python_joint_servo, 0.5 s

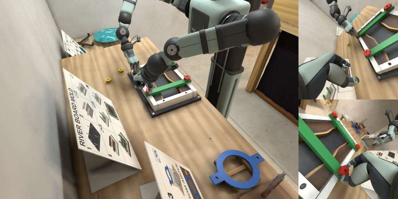R joints 122 26 36 104 7 -29 -95, 459 -64 91, 0 1 -100, -5 100 1, 15, tips 11 19 104, 13 55 105, 6 38 52, -8 36 47. L joints 135 48 38 102 27 -33 -93, 499 198 171, 0 -1 -100, -35 94 -1, 24, tips 13 -14 105, 12 -65 106, 5 -37 62, -8 -34 55. Torso joints 744. Base. Camera 670 763 681, -22 -69 -69, -92 37 -7
right.servo_j([2.134, 0.462, 0.634, 1.808, 0.127, -0.499, -1.658])
right.gripper.move(0.015)
right.move_thumb(0.011, 0.019, 0.104)
right.move_index(0.013, 0.055, 0.105)
right.move_middle(0.006, 0.038, 0.052)
right.move_ring(-0.008, 0.036, 0.047)
left.servo_j([2.353, 0.833, 0.665, 1.787, 0.468, -0.576, -1.617])
left.gripper.move(0.024)
left.move_thumb(0.013, -0.014, 0.105)
left.move_index(0.012, -0.065, 0.106)
left.move_middle(0.005, -0.037, 0.062)
left.move_ring(-0.008, -0.034, 0.055)
torso.move(0.744)
base.move(0.000, 0.000, 0.000)

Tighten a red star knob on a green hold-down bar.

right.servo_j([2.189, 0.520, 0.710, 2.105, 0.331, 0.156, -0.971])
right.gripper.move(0.000)
right.move_thumb(0.017, 0.046, 0.095)
right.move_index(0.018, 0.028, 0.092)
left.servo_j([2.354, 0.834, 0.665, 1.789, 0.468, -0.575, -1.617])
left.move_middle(0.005, -0.037, 0.061)
left.move_ring(-0.009, -0.034, 0.055)
